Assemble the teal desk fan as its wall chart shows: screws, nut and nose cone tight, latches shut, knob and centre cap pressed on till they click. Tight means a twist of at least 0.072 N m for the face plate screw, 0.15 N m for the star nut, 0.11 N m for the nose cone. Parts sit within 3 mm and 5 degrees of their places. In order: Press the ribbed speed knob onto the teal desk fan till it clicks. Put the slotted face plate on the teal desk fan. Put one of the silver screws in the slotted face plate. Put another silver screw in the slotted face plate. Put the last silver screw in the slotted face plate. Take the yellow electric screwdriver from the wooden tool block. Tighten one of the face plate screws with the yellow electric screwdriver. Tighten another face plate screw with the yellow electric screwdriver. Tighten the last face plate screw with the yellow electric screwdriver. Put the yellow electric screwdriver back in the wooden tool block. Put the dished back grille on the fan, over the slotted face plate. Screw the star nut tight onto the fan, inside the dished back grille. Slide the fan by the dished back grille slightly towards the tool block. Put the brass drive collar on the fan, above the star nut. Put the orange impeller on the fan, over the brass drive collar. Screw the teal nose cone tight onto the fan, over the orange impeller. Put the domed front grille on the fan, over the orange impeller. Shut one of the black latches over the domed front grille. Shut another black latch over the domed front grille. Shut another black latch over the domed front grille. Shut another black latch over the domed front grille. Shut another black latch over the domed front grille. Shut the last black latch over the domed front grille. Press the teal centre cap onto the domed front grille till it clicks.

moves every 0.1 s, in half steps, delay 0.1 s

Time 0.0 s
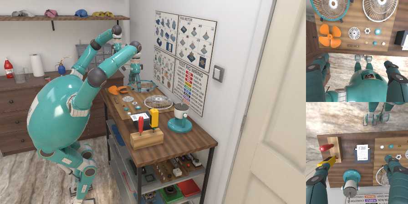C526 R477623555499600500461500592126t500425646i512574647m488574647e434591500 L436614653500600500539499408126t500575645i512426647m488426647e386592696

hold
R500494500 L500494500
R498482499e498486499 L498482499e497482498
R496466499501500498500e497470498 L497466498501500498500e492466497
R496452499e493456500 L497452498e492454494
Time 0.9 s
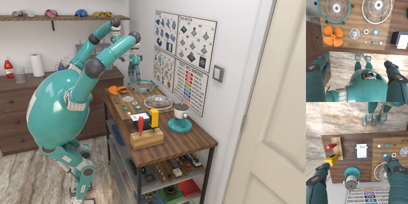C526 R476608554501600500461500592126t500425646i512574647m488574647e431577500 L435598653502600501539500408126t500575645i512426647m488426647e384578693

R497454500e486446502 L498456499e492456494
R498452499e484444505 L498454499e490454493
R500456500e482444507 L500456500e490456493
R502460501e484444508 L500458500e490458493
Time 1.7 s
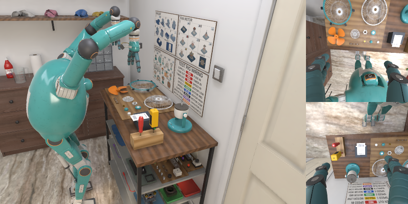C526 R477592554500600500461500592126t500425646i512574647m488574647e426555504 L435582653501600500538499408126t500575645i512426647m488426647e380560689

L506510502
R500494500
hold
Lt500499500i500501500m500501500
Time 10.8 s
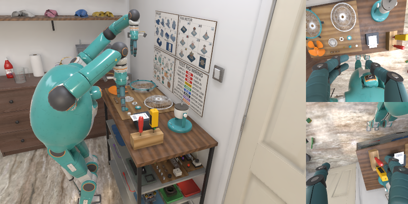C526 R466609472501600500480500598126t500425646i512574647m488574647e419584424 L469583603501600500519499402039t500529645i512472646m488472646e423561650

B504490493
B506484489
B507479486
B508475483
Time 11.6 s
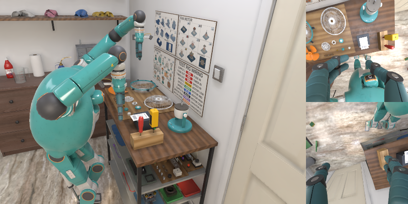C526 R469609449501600500489500599126t500425646i512574647m488574647e417584402 L483584579500600499511499401039t500529645i512472646m488472646e442561627

B511463473
B512462473
B512462474
B511463474
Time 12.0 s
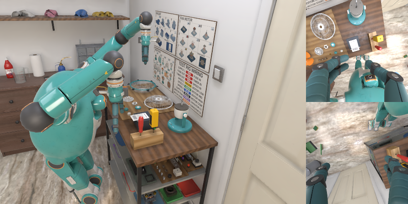C526 R468609427501600500497500600126t500425646i512574647m488574647e413584384 L493584555500600499503499400039t500529645i512472646m488472646e456561606

B511466476
B510468477
B509471479
B508474482
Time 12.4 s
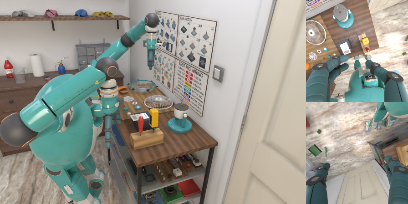C526 R466609407501600500504500600126t500425646i512574647m488574647e408584369 L500584533500600499496500400039t500529645i512472646m488472646e466561587

B507479485
B505484488
B504489492
B502494496
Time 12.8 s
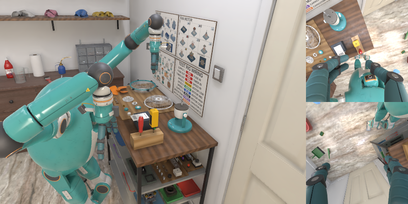C526 R464609395501600500508500600126t500425646i512574647m488574647e405584361 L504584520500600500491500400039t500529645i512472646m488472646e472561577

hold
hold
hold
hold
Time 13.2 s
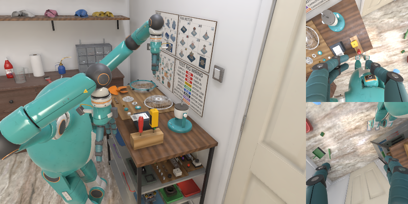C526 R464609394501600500508500600126t500425646i512574647m488574647e405584361 L504584519500600499491499400039t500529645i512472646m488472646e472561577

hold
L494492513
L485488530e475486526
L474516546500500502500e459484552
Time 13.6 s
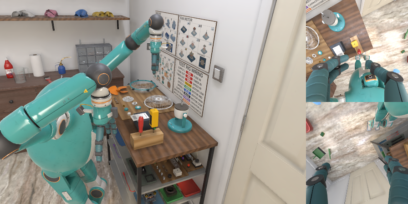C526 R464609394501600500508500600126t500425646i512574647m488574647e405584361 L503583521500600499491499400039t500529645i512472646m488472646e470560579

L468552557501500504500e453496571
L467574563501500504500e460516580
L469576564501500504500e466530579
L467578563501500504500
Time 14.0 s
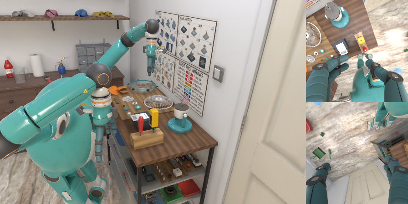C526 R464609394501600500508500600126t500425646i512574647m488574647e405584361 L496594533498600500491500400039t500529645i512472646m488472646e461562595

L467580563501500506500
L467578563
L467578563501500504500
L467578561501500504500
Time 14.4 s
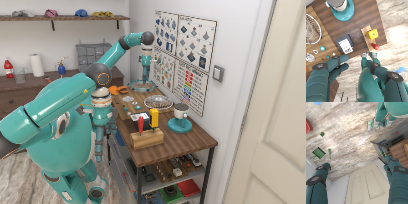C526 R464609394501600500508500600126t500425646i512574647m488574647e405584361 L489611547495600501491500400039t500529645i512472646m488472646e454572610

L467578561501500506500
L467576563
L467576561501500504500
L467578563501500504500
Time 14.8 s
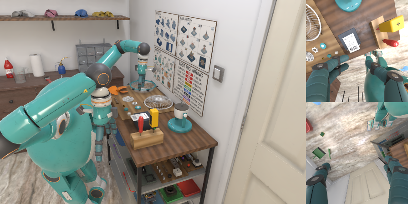C526 R464609394501600500508500600126t500425646i512574647m488574647e405584361 L482628560492600501491501400039t500529645i512472646m488472646e443581621

L467580563501500504500
L467578563501500504500
L467578561501502504500
L467578561501502504500
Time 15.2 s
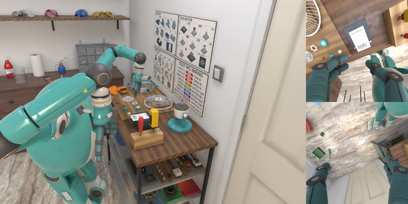C526 R464609394501600500508500600126t500425646i512574647m488574647e405584361 L475645574489599502491501400039t500529645i512472646m488472646e429589628

L467578563501500504500
L467578563501500504500
L465578563503500505500e446520509
L465578563
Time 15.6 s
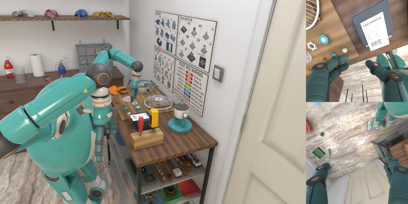C526 R464609394501600500508500600126t500425646i512574647m488574647e405584361 L468662587485599503491502400039t500529645i512472646m488472646e417593630

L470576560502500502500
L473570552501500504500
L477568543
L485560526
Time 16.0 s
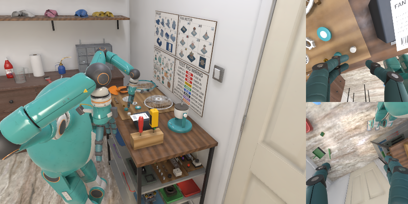C526 R464609394501600500508500600126t500425646i512574647m488574647e405584361 L462678599482598504491502400039t500529645i512472646m488472646e411594631

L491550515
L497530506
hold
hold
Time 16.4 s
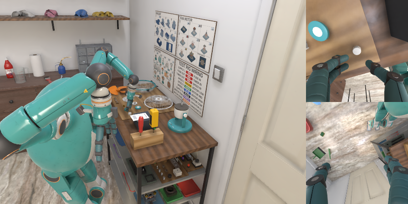C526 R464609394501600500508500600126t500425646i512574647m488574647e405584361 L460687602482598504491502400039t500529645i512472646m488472646e413594631

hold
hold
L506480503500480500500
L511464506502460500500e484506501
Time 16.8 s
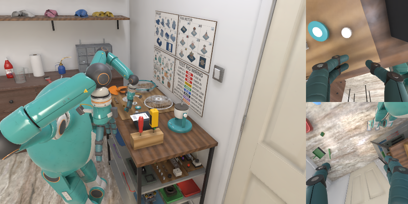C526 R464609394501600500508500600126t500425646i512574647m488574647e405584361 L460687602482598504492502400039t500529645i512472646m488472646e412594631

L521466510502448500500
L532478514500444500500
L539492519500444502500
L541500519500444500500
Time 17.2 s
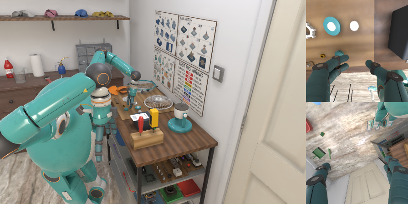C526 R464609394501600500508500600126t500425646i512574647m488574647e405584361 L466680604482598497531503405039t500529645i512472646m488472646e413594631

L542510517500442500500
L538516517500446500500
L526528513502462500500
L515534509502478498500
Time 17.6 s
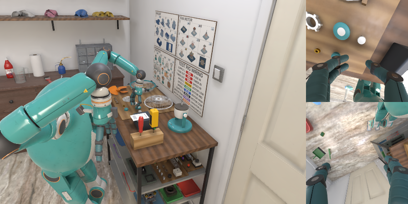C526 R464609394501600500508500600126t500425646i512574647m488574647e405584361 L474683608484598490565503424039t500529645i512472646m488472646e419594631

L506524503
L502508500
L500502500500500500500
hold
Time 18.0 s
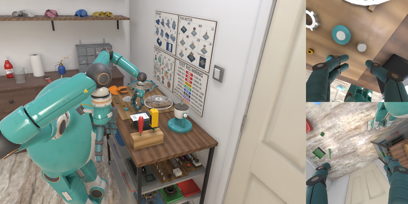C526 R464609394501600500508500600126t500425646i512574647m488574647e405584361 L476687608485598490570503429039t500529645i512472646m488472646e421594631

L500500500500498500500
L510504504500486500500
L519510507500472500500
L523514508500466500500
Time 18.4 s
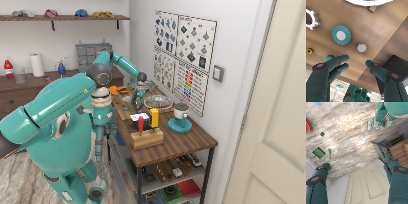C526 R464609394501600500508500600126t500425646i512574647m488574647e405584361 L477688609486598488575503434039t500529645i512472646m488472646e422594630

L521516506498466500500
L515526507500470498500
L510534504500476498500
L504538503
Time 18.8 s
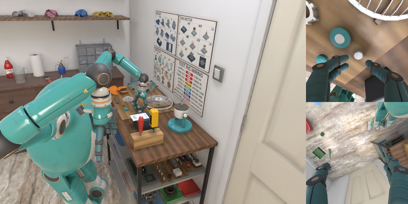C526 R464609394501600500508500600126t500425646i512574647m488574647e405584361 L481692610489598485589503454039t500529645i512472646m488472646e426594630

L500536500500496500500
L500522500
hold
Lt500502501
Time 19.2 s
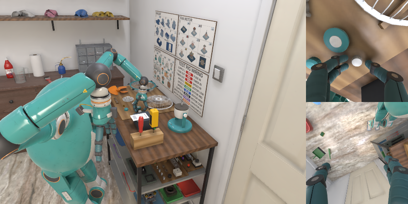C526 R464609394501600500508500600126t500425646i512574647m488574647e405584361 L482696610490598485590502457039t500528645i512471646m488472646e428595630

hold
L498512502
L498492502t500503501i500501502
L498468502t500503502
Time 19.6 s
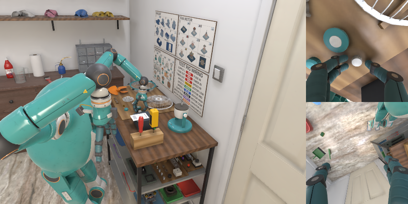C526 R464610394501600500508500600126t500425646i512574647m488574647e405584361 L482696610490598485590502457039t500528645i512472646m488472646e428595630

L500450500t500501501
L500450500t500499500i500500499
L500472498i500500499
L500492500
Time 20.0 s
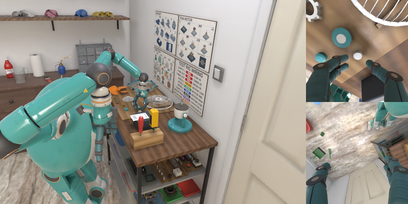C526 R464609394501600500508500600126t500425646i512574647m488574647e405584361 L481687610490598485590502457040t500530646i512472647m488472646e423594630

hold
hold
L502502500500486500500
L504506503500470500500
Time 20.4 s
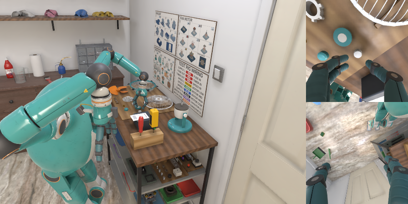C526 R464609394501600500508500600126t500425646i512574647m488574647e405584361 L481687610490598484591503458040t500529646i512472647m488472646e423594630

L503510505500464500500
L501514504500466500500
L502518502500470500500
L502524502500476500500
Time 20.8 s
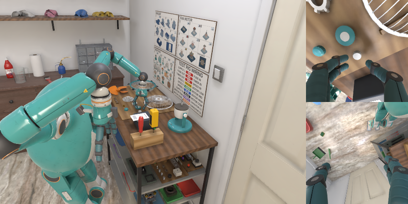C526 R464609394501600500508500600126t500425646i512574647m488574647e405584361 L482689611494598482598503482040t500529646i512472647m488472646e422594630

L500532500500488500500
L500534500
L500522500
L500508500
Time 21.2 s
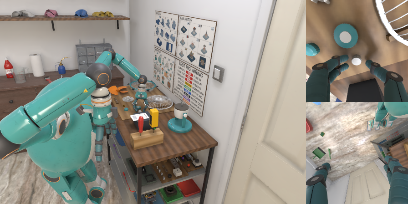C526 R464609394501600500508500600126t500425646i512574647m488574647e405584361 L483696611495598482599503490040t500529646i512472647m488472646e425595630

hold
hold
hold
hold
L500500500
